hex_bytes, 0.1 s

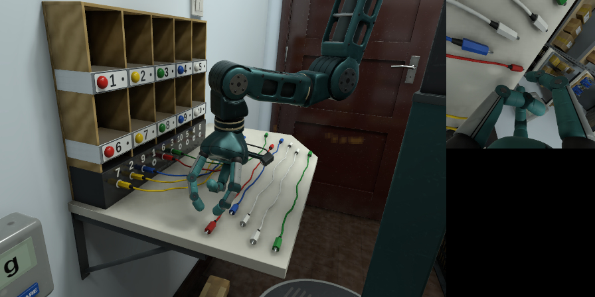R -11 306 502, -21 83 -52, -31 -55 -77, 30, tips 0 29 107, 17 10 152, -18 10 153. Base. Camera 353, 1 35 94, 100 -4 0

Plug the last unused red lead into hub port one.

8117D882681D80E7F4CC0800800800800800800800800800800800800
